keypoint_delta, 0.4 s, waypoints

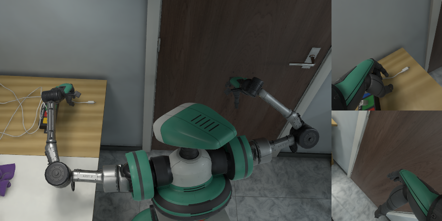R 393 1520 1076, 0 100 -1, -24 1 97, 96, tips 15 -12 123, 21 106 124, 4 106 125, -13 107 122, -28 104 102. L -326 1643 1103, 19 98 2, -1 2 -100, 14, tips 15 -27 125, 15 -67 125, 6 -43 73, -10 -40 66, -21 -39 59. Base. Camera 2500, 5 84 54, 100 -6 0

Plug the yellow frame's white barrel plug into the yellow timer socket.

R499499499501502502501500502 L481524525592461501592462492t500500500i500501500m500500501r500501500l500500500 B500500500
